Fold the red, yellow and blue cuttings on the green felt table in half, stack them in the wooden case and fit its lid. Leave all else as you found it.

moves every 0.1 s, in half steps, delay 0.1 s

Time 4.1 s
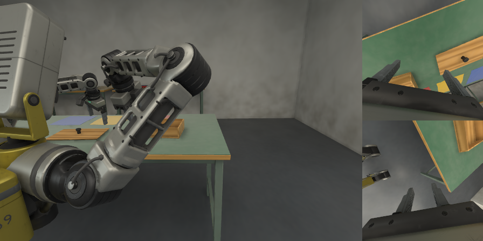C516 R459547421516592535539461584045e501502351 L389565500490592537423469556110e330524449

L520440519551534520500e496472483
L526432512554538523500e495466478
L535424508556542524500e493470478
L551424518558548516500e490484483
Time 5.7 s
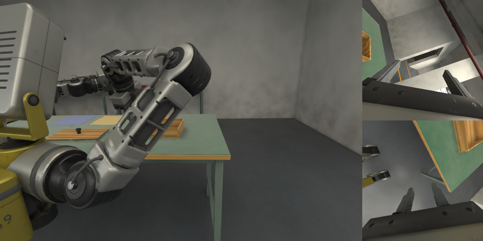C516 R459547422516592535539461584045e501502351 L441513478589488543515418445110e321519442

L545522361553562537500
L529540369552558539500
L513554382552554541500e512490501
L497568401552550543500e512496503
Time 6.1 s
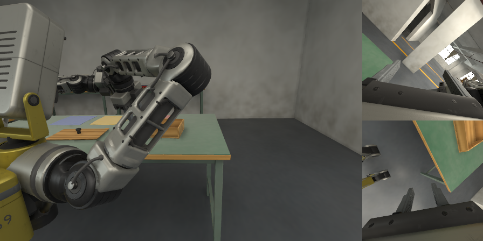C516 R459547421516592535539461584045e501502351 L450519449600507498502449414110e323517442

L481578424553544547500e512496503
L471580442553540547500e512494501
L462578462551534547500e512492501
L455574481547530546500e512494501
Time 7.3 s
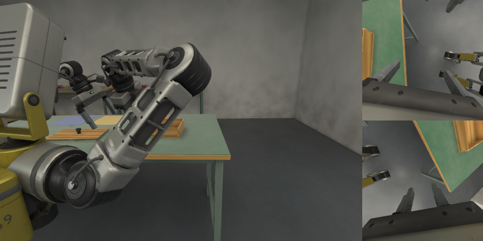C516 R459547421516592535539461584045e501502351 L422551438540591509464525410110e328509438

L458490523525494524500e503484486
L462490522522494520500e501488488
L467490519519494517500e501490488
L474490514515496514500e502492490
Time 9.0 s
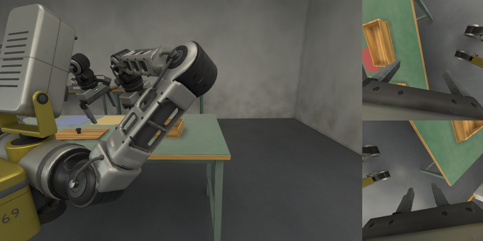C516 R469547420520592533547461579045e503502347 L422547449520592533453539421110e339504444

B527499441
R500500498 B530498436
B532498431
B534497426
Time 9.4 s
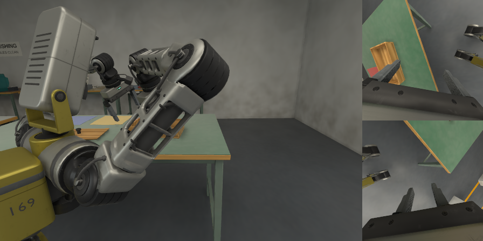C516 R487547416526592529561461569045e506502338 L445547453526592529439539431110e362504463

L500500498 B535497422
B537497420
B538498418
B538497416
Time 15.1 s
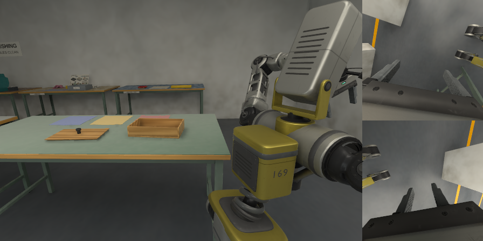C516 R671547384538592509589461522045e638502306 L658547438538592509411539478110e598504492

B567503551
B569504553
B570504554
B572504555
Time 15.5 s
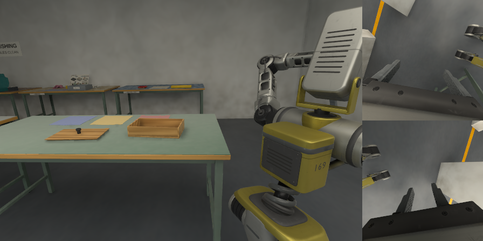C516 R699547408536592515585461536045e677502325 L677547459536592515415539464110e609504504

B573503555
B575503556
B575504557
B576505558
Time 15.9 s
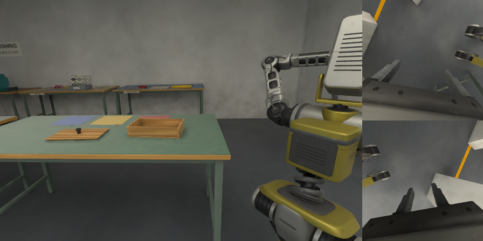C516 R724547438533592521578461549045e716502353 L694547485533592521422539451110e620504517

B576504558
B577504558
B577504558
B576504558
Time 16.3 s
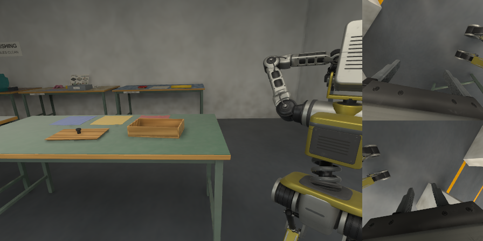C516 R745547474529592526568461562045e752502388 L707547515529592526432539438110e628504534

B575504558
B575504557
B574504556
B572504555
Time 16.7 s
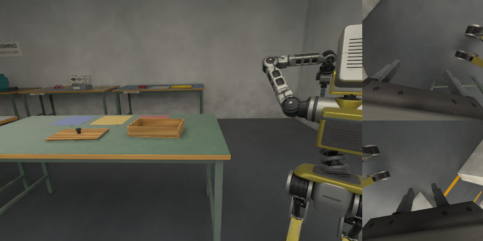C516 R760547517523592531555461574045e786502440 L715547550523592531445539426110e634504555

B570503554
B569503553
B568503551
B565503549
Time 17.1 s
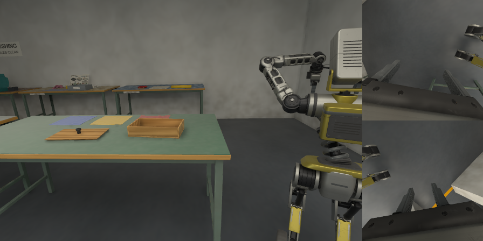C516 R765547549519592534544461581045e800502471 L716547575519592534456539419110e635504568

B563503547
B560503546
B557502544
B554502542
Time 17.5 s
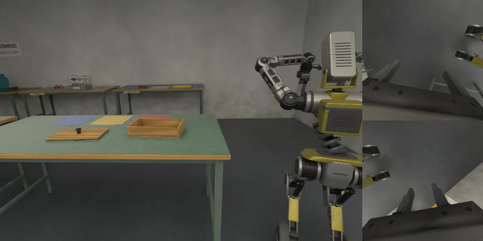C516 R766547583514592536532461586045e812502511 L714547602514592536468539414110e635504583

B552502539
B548501536
B545501534
B541501531
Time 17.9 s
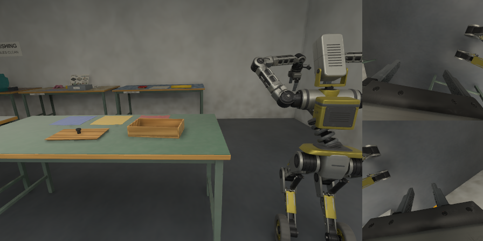C516 R763547610509592538522461590045e817502545 L710547623509592538478539410110e633504595

L500500500 B538501528
B533501526
B530501523
R500500498 B526500520
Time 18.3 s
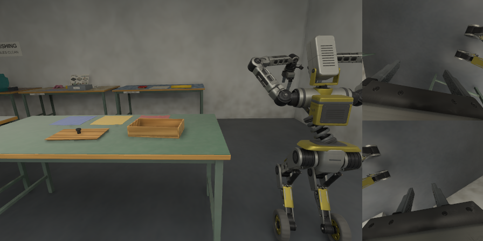C516 R759547629506592538514461591045e819502570 L705547637506592538486539409110e631504604

B522500516
B517500513
B513500510
B509500507
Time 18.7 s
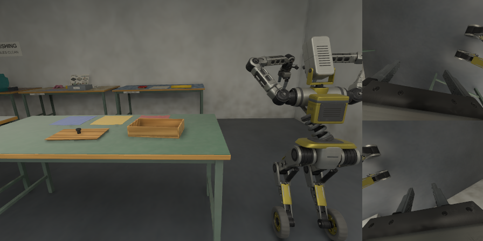C516 R756547640504592539510461592045e819502587 L701547646504592539491539408110e629504610

B505500504
B502500502
B503500503
L502500500 B508500505
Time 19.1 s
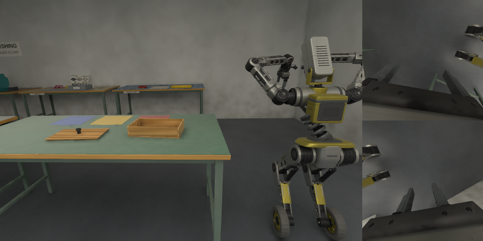C516 R756547642504592539509461592045e818502589 L701547647504592539491539408110e629504610

B513500509
B517500512
B520501515
B524501518
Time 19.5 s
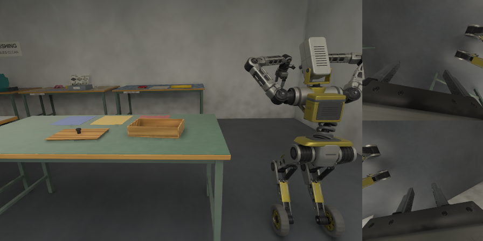C516 R754547648503592539506461592045e818502596 L699547652503592539494539408110e628504613

B528501521
B532500524
L498500500 B536500527
B540501530
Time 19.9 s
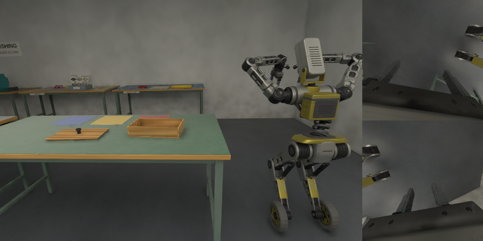C516 R748547663500592539500461592045e816502614 L693547663500592539500539408110e625504619

B543502532
B546502535
B549502537
B552502540
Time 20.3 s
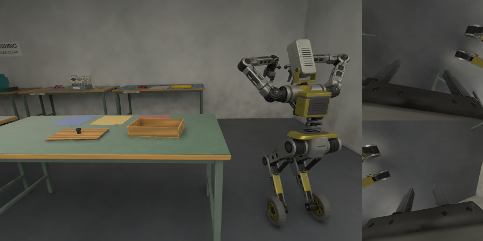C516 R738547684496592539491461592045e811502641 L683547679496592539509539408110e620504628

B556502542
B559502544
B561502545
B563503547
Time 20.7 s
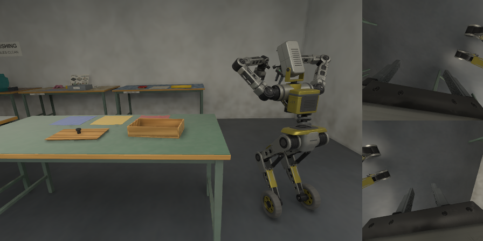C516 R722547710491592538480461590045e800502675 L668547698491592538521539410110e613504639

R498500500 B565503550
B568503551
B570503552
B571504554
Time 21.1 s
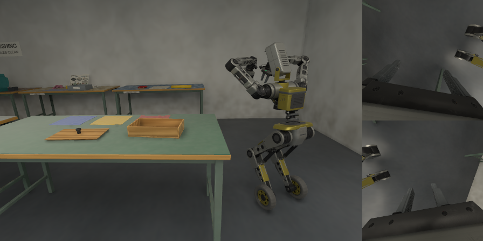C516 R699547737486592536466461586045e782502714 L648547717486592536534539414110e602504650

B572504555
B574504556
B575504556
B576504557
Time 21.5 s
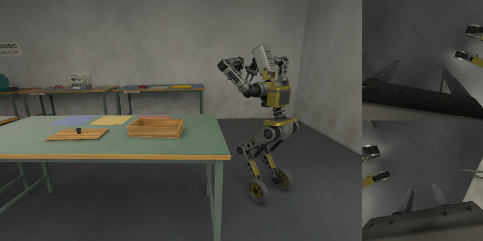C516 R670547763480592533453461579045e755502753 L623547735480592533548539421110e589504661

B576504557
B576504558
B576504558
B577504558
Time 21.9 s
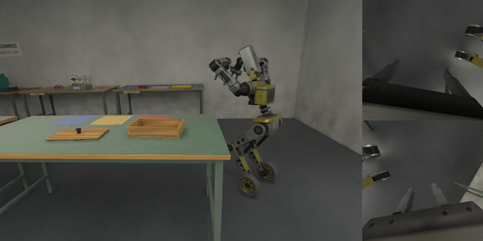C516 R635547784475592529440461570045e721502789 L594547748474592530561539431110e573504670

B577504557
B576504557
B574503556
B573503555
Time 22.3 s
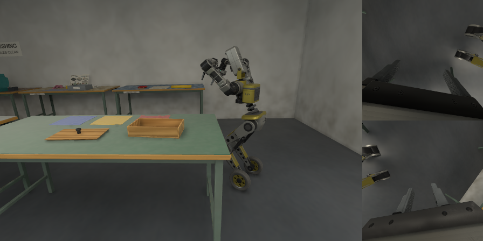C516 R597547799470592525429461558045e681502819 L562547757470592525572539442110e555504676

B573504554
B572504554
B570503553
B567503551
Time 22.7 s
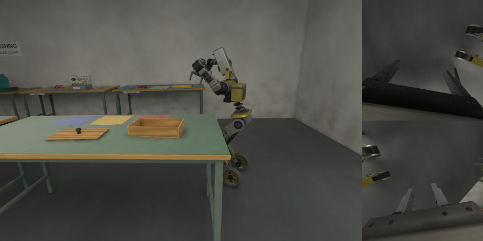C516 R559547807466592519420461546045e638502841 L532547760466592519580539454110e538504678

B565503549
B563503548
B561503546
B559502544
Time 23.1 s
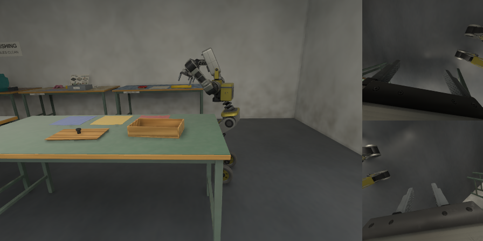C516 R524547809464592514414461534045e597502854 L505547758464592514586539467110e522504678

B556502542
B553502540
B549502537
B546501535
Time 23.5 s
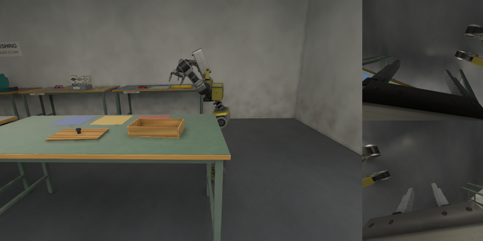C516 R495547807462592510411461523045e561502860 L482547753462592510589539478110e509504677

B543501532
B539501529
B536501527
B532501524
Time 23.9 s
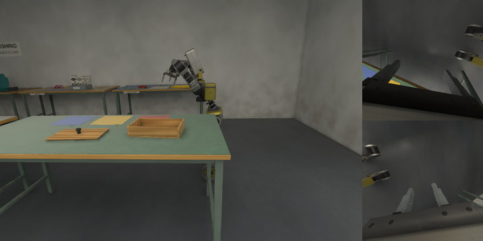C516 R471547802462592506409461513045e527502862 L463547747461592506591539487110e497504674

B528500521
B524500518
R501498502 L501500502 B520500516
B516500512
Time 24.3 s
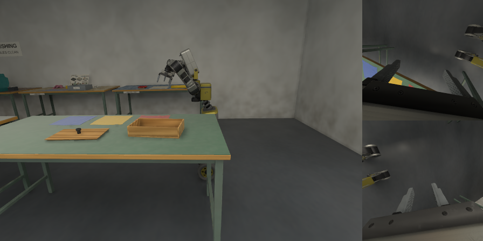C516 R459547799461592504408461509045e513502862 L455547744461592504592539492110e492504672

B512500509
R502500500 B508500506
B504500503
hold
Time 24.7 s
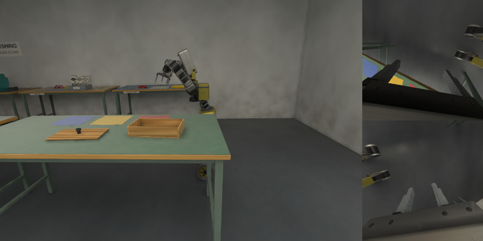C516 R454547797461592503408461506045e505502861 L450547742461592503592539494110e489504671

hold
hold
hold
hold
B504500502
